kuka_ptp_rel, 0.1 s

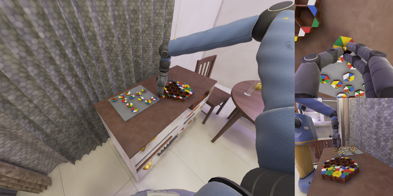R joints 114 37 -124 103 -67 15 4, 776 -248 104, -2 2 -100, -85 53 3, 1, tips 0 -13 176, 15 14 178, -15 8 176. Torso joints 660. Base. Head -10 42. Camera 140 -21 662, 73 -13 -67, -17 -98 0

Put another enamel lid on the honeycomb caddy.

PTP_REL {A1 1.06, A2 1.20, A3 -2.07, A4 -1.03, A5 0.41, A6 0.78, A7 -10.29}
GRIP(0.0)
